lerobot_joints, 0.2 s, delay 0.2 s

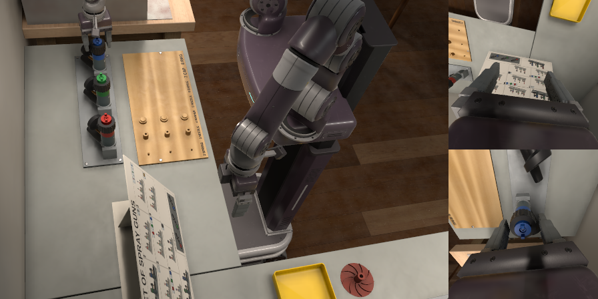R joints 18 60 16 62 0 42 64, 546 -342 162, 0 0 -100, 99 15 0, 62. L joints 38 -3 25 119 0 39 -38, 283 364 358, 0 1 -100, 0 100 1, 94. Torso joints 881. Base. Camera 563 840 1315, -25 -51 -82, -96 22 15
{"right_j1.pos": 17.5, "right_j2.pos": 59.7, "right_j3.pos": 15.6, "right_j4.pos": 62.4, "right_j5.pos": -0.1, "right_j6.pos": 42.1, "right_j7.pos": 64.1, "right_grip.pos": 66, "left_j1.pos": 38.3, "left_j2.pos": -3.0, "left_j3.pos": 24.9, "left_j4.pos": 118.8, "left_j5.pos": -0.3, "left_j6.pos": 39.0, "left_j7.pos": -38.0, "left_grip.pos": 100, "t1.pos": 881.4, "forward.pos": 0.0, "left.pos": 0.0, "turn_left.pos": 0.0}

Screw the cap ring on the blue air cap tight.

{"right_j1.pos": 17.6, "right_j2.pos": 59.6, "right_j3.pos": 15.9, "right_j4.pos": 62.3, "right_j5.pos": 0.1, "right_j6.pos": 42.0, "right_j7.pos": 12.6, "right_grip.pos": 66, "left_j1.pos": 38.3, "left_j2.pos": -3.0, "left_j3.pos": 24.9, "left_j4.pos": 118.8, "left_j5.pos": -0.3, "left_j6.pos": 39.0, "left_j7.pos": -38.0, "left_grip.pos": 100, "t1.pos": 881.4, "forward.pos": -0.2, "left.pos": -0.2, "turn_left.pos": 0.0}
